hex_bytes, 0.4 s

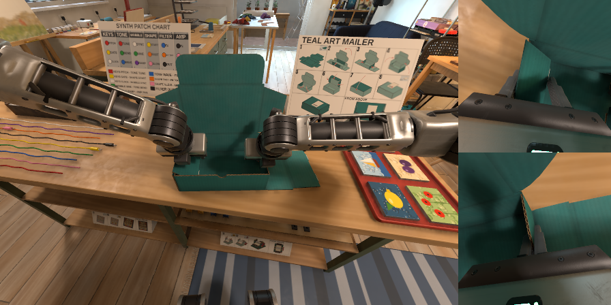R 95 382 363, -1 86 52, 100 0 1, 2. L -112 361 353, -1 86 50, 100 0 1, 56. Base. Head -3 45. Camera 401, 0 71 71, 100 0 0

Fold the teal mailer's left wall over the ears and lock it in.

800800800800800800FFF7FE77D8097F88097EDF0F800802802800800
